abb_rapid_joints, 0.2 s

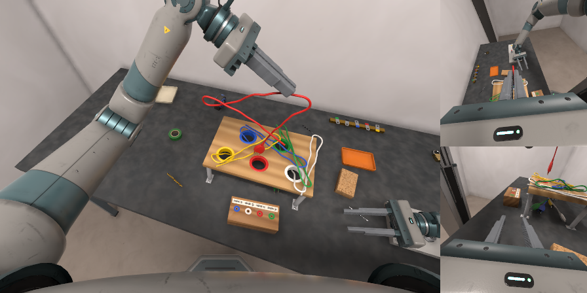R joints -25 75 -23 87 -20 68 -135, 302 -423 80, 14 94 -31, 99 -14 0, 45. L joints 61 6 -37 108 -88 90 -20, 478 -150 469, -26 -79 -56, -95 31 0, 4. Torso joints 829. Base. Head 0 54. Camera 127 -4 744, 58 0 -82, 0 -100 0
T_ROB_R: MoveAbsJ [-25.3,75.1,-23.1,87.2,-20.3,68.0,-135.5], vmax, fine, tool0;
T_ROB_R: g_MoveTo 45.1;
T_ROB_L: MoveAbsJ [61.2,5.9,-37.4,107.5,-87.6,89.7,-19.8], vmax, fine, tool0;
T_ROB_L: g_MoveTo 4.1;
Set_torso [829.1];
Set_base [0.0,0.0,0.0];
Set_head [0.0,54.5];

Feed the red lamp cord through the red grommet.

T_ROB_L: MoveAbsJ [61.1,5.9,-37.5,107.6,-87.7,89.6,-19.8], vmax, fine, tool0;
T_ROB_L: g_MoveTo 0.0;
Set_base [0.0,-0.1,0.0];
Set_head [0.0,54.3];
